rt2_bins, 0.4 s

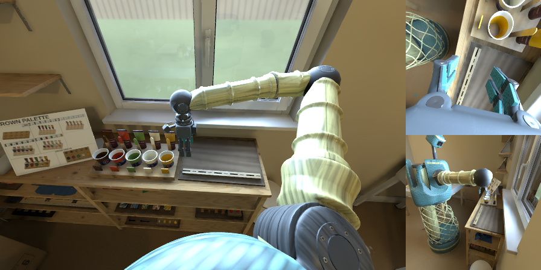R 551 -281 232, 1 0 -100, 77 -64 0, 70. Base. Head -37 42. Camera 117 -52 743, 60 -44 -67, -60 -80 0

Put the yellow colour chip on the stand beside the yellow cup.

0 126 126 128 128 128 128 96 128 128 128 128 128
